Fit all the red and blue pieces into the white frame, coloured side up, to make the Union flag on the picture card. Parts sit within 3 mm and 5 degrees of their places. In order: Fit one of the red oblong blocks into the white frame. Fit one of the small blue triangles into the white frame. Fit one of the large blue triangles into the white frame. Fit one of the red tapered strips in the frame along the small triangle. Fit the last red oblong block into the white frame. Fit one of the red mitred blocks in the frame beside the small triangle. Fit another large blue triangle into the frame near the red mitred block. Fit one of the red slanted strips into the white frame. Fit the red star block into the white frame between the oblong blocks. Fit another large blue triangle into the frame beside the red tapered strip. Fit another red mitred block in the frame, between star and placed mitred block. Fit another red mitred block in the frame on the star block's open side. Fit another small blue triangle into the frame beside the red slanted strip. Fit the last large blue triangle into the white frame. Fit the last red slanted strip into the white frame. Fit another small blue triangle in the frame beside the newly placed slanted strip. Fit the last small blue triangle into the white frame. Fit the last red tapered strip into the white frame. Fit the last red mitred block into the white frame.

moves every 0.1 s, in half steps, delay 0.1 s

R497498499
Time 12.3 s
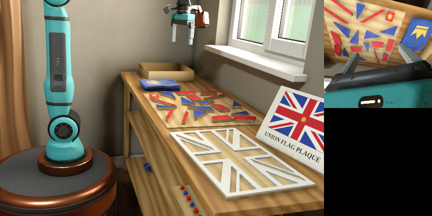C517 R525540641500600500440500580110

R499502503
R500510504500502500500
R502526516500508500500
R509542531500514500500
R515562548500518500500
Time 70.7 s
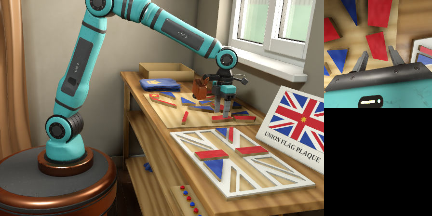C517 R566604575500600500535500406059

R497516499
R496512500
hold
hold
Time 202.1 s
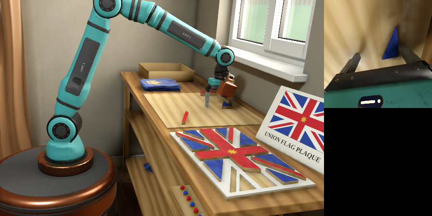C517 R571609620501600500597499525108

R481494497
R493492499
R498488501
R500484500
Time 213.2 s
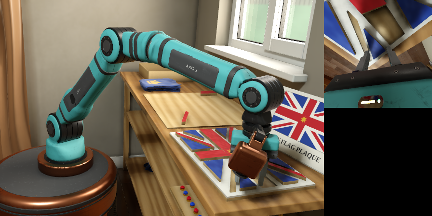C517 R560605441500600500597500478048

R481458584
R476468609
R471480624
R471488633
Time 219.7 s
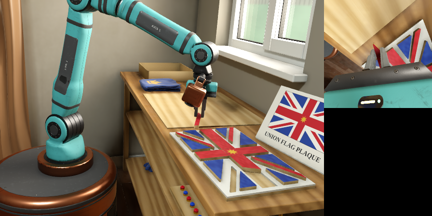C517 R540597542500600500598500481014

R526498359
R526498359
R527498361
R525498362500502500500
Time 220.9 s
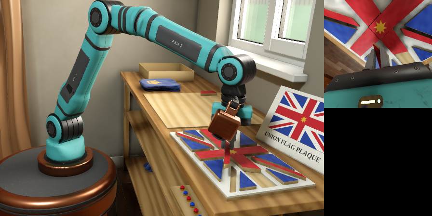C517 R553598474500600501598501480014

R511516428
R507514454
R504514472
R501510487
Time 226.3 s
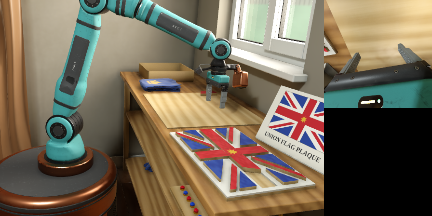C517 R561597592500600499461500592108

R505496647502432499500
R505496649502432499500
R505496649502432499500
R505496649502432499500
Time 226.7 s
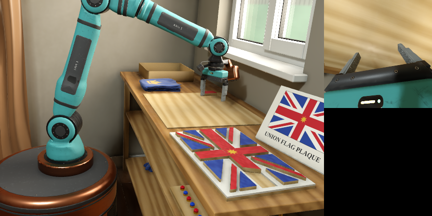C517 R563597617500600499428500570108

R505496649502432499500
R505496647503432501500
R505498647503432501500
R505500647501432502500
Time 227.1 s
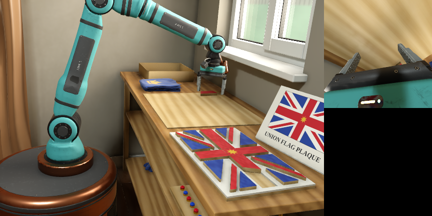C517 R564597641500600500407500537108

R506502645502432499500
R504508635502434499500
R504512620502434499500
R504518598502440499500
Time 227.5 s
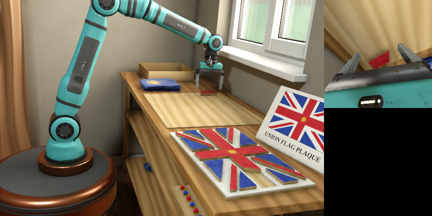C517 R565598664500600500400500498108

R503518576500448500500
R502518551500464500500
R500516530500478500500
R500514515502488499500
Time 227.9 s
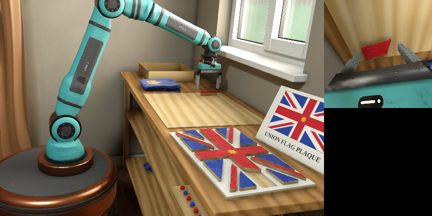C517 R566602676500600499405500470108

R498508505
R498504501
hold
hold
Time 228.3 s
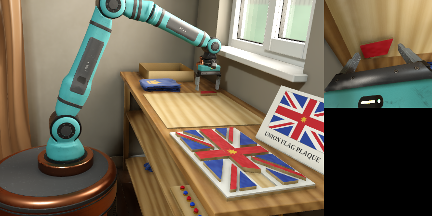C517 R566604678500600500406500467108

hold
R498506501
R498514501
R498520501
R498520501
R497516499
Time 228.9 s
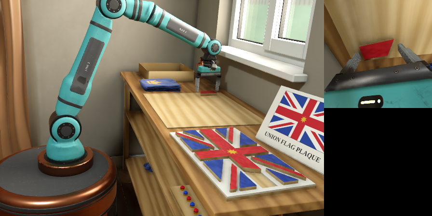C517 R566606678500600500406500467108

R496512500
R490506498
R483502496
R468498490
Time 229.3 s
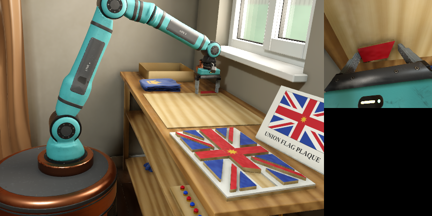C517 R565609677500600500406500467108

R452498483
R440496480
R434496477
R434498477
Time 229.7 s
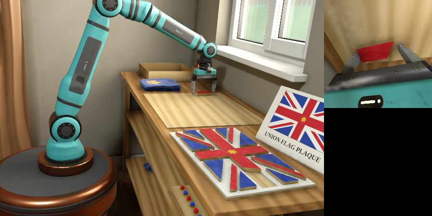C517 R559609675500600500406500467108

R437498478
R449496482
R465496489
R482496494
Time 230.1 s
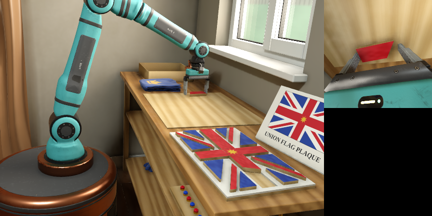C517 R549609672501600500406501467108

R495494498
R498490501
R500484500
R498476501500504500500
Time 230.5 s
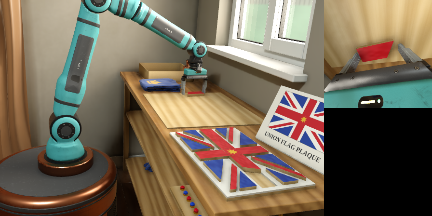C517 R547608671500600500406500467108

R498470501500508500500
R498464501500522500500
R498464501500538500460
R500468500500554500460
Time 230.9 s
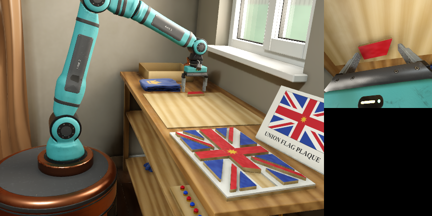C517 R547604671500600500404500471108

R500476500500564500463
R501484502500568500500
R501492502500570500500
R501496502500570500500
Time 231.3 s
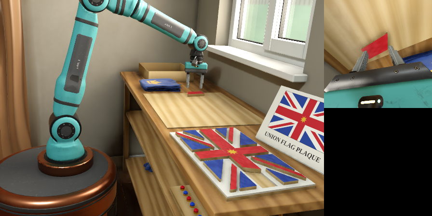C517 R547600671500600500400500504058

R500498500500570500500
R500498500500570500500
R499498503500570500500
R499498503500570500500
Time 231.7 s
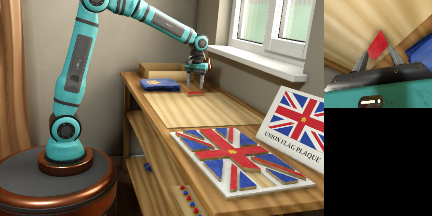C517 R548600671500600500410500543058

R499500503500570500500
R500502500499568498500
R500506500499568498500
R500508500499562498500
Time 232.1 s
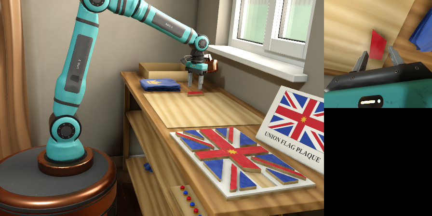C517 R548600672500600500431499572058

R499510503500554500500
R498510501500538500500
R498508501500524500500
R498506501500512500500
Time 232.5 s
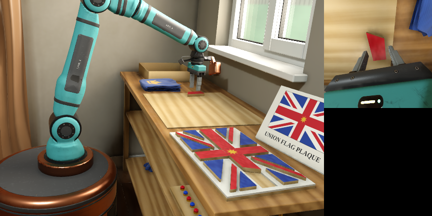C517 R548602672500600500462500592058

R498504501
hold
hold
hold
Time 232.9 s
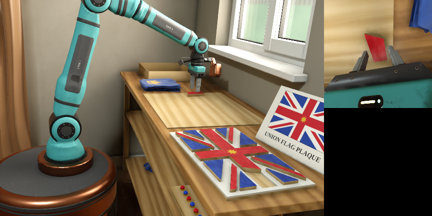C517 R548604672500600500467500594058

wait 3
R499506498
R501514497
R501520497
R500520500
R498516501
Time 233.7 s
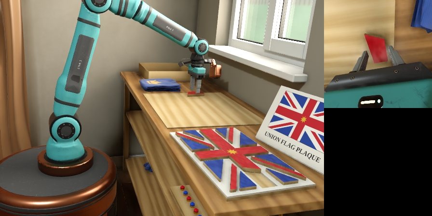C517 R549605672500600500467500594058

R498512501
hold
R497502499
hold
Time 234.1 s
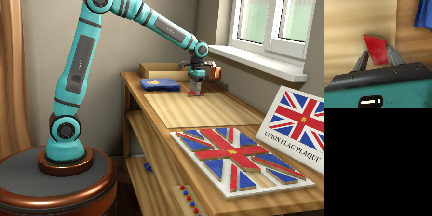C517 R549609672500600500467500594058

R497498499500500500460
R498496501500500500460
R498496501500500500460
R498496501500500500490
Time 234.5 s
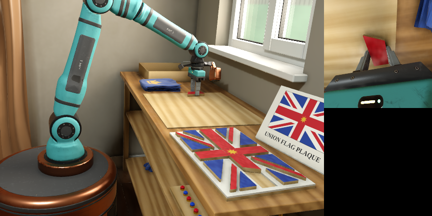C517 R549609672500600500467500594046

R498498501500500500490
R498498501500500500490
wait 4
R497490499
R497482499
R498468496
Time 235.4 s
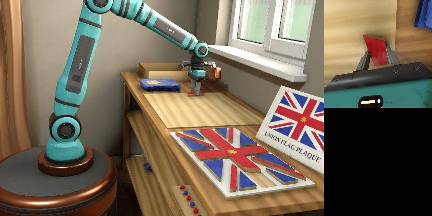C517 R549609672500600500467500594046

R498458490499502498500
R501452471499508498500
R504452446500516500500
R508458414500522500500
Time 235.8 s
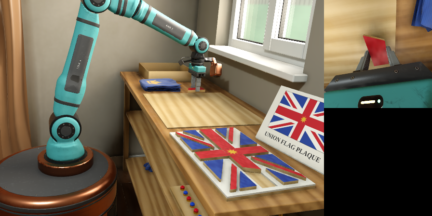C517 R549602669500600500469500595046

R511468390500526500500
R513480369500526500500
R514490360498528501500
R513496358498528501500
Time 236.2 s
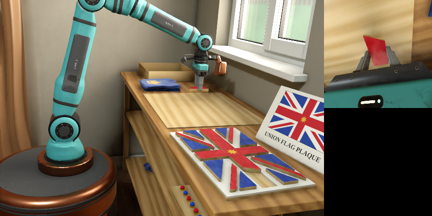C517 R551597651500600501483499599046

R513496358497528499500
R513496358497528499500
R513496358497526499500
R513498358498526501500
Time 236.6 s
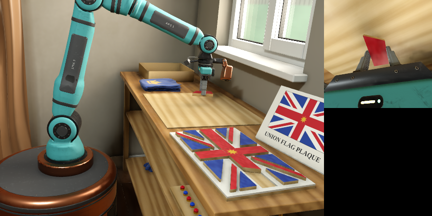C517 R553597628500600501499499600046

R515498358498526501500
R515498358497528499500
R515498358497528499500
R513498358497528499500
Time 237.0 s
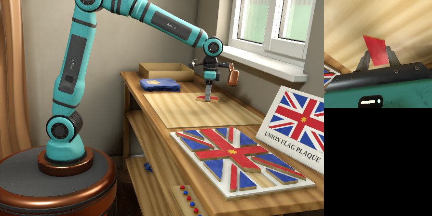C517 R556597604500600501515499599046

R513498358498528501500
R515498358498528501500
R515498358498528501500
R515500358497528499500
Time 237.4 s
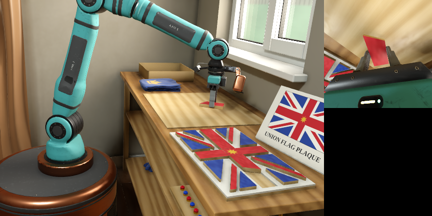C517 R558597581500600501531500595046

R513498358499528498500
R513498358499528498500
R515498358498528501500
R515498358498526501500
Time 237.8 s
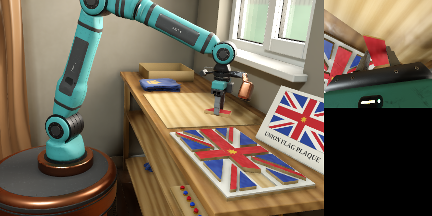C517 R560597557500600501546499589046

R515498358498526501500
R515496358497528499500
R513498358497528499500
R514498360498528501500
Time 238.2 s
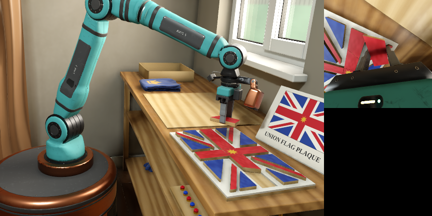C517 R563597534500600500559500581046

R514498360500528500500
R515498359500528500500
R513498358500528500500
R513498358498526501500
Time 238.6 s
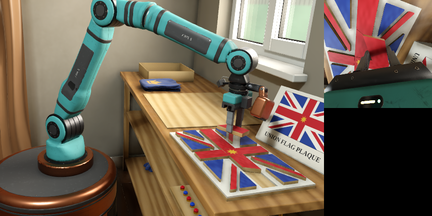C517 R565597511500600501571500570046

R513498358497526499500
R513498358497528499500
R513498358497528499500
R514500360500528500500
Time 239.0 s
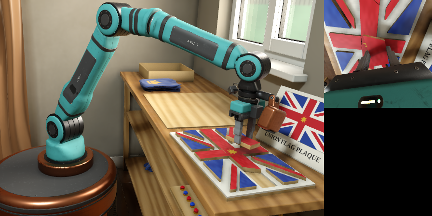C517 R568597487500600500581500558046

R513502365500526500500
R511506374500528500500
R510510388498526501500
R507514408498524501500
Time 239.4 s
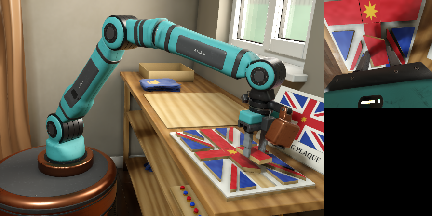C517 R570598465500600501590500544046

R505516429497520499500
R502516454499516498500
R499512472499510498500
R499512487
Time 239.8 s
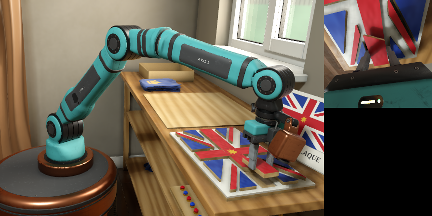C517 R571601453500600500594500534046

hold
R499502498
hold
hold
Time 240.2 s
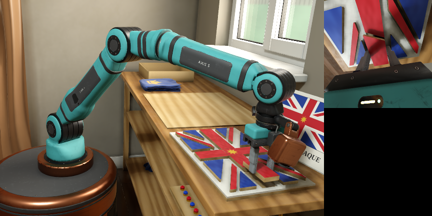C517 R571603452500600500594500533046

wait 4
R496502502500504500500
R496506502500506500500
R496512502
R498514501
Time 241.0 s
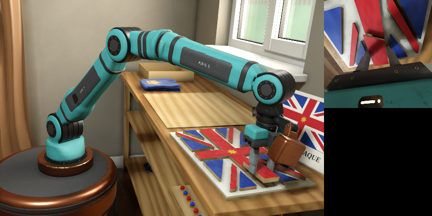C517 R571604452500600500595500531046

R498516501
R498514501
R498512501
R498508501500500500510
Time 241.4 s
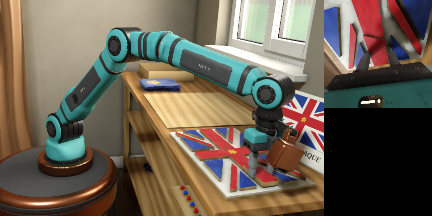C517 R571607452500600500595500530046

R498504501500500500507
hold
hold
hold
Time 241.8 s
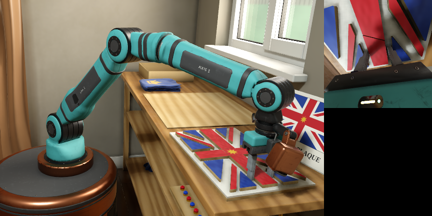C517 R571608452500600500595500530053

hold
R497484499
R497468499
R496444500
R493422503
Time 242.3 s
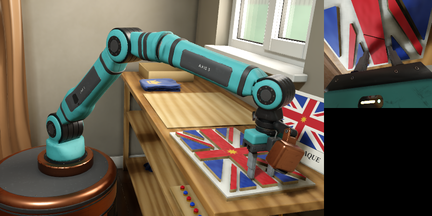C517 R571606452500600500595500530053

R480402508
R463390515500500500540
R443386524500500500540
R426390531500500500540
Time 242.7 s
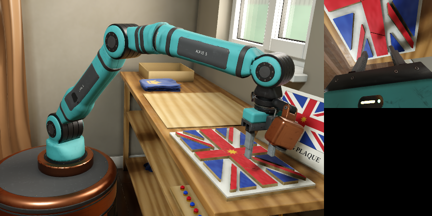C517 R569593453500600500595500530061

R414404533500500500527
R407422536
R405448537
R408470538
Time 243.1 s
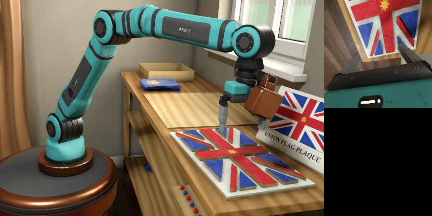C517 R555576459500600500595500530110

R408486538
R408494538
R407496536
R409498536
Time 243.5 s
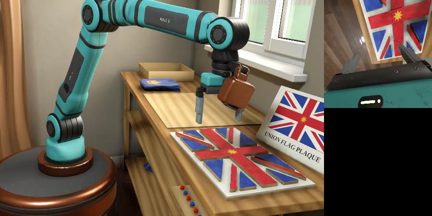C517 R540573466500600500595500530110

R415498535
R422498532
R437496526
R449496519
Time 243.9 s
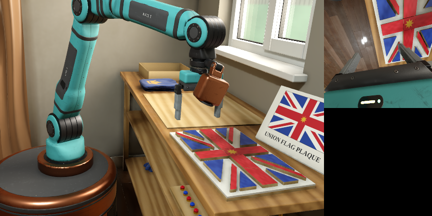C517 R526573471500600500595500530110

R466498512
R480496508
R489498505
hold
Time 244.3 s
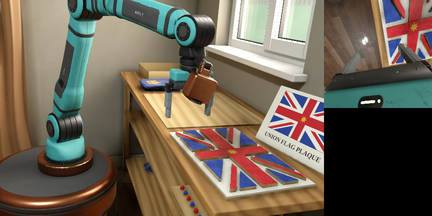C517 R521573473500600500595500530110

hold
hold
hold
hold
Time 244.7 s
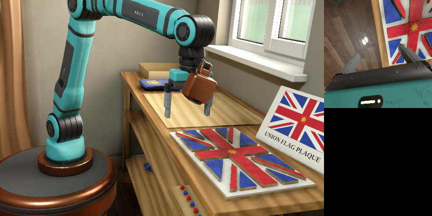C517 R521573474500600500595500530110

hold
hold
hold
hold
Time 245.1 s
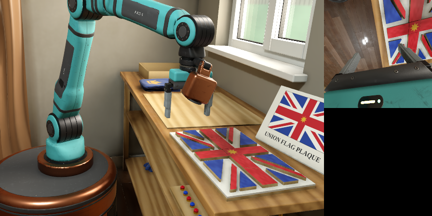C517 R521573474500600500595500530110

done
